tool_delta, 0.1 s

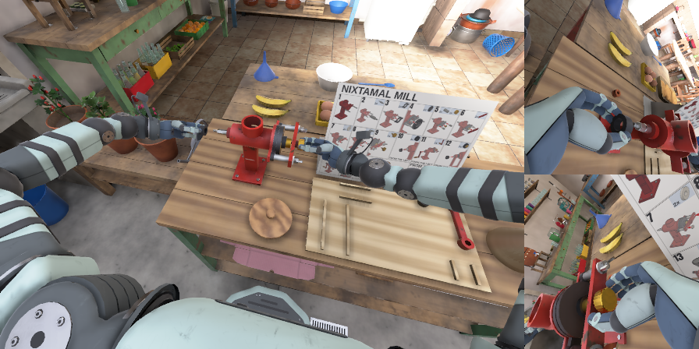R 117 433 411, -97 0 23, 20 50 84, 45, tips 13 10 105, 18 68 105, 3 68 105, -10 68 102. L -187 437 472, 97 0 -22, -17 -64 -75, 21, tips 13 -21 104, 21 -55 105, 5 -54 105, -9 -36 46. Base. Camera 606, 0 82 57, 100 0 0

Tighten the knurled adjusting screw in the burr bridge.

R499499501501499501497t500502500i500498500m500498500r500498500 L500500500500500500485t502483495i498509497m500507497r500500500
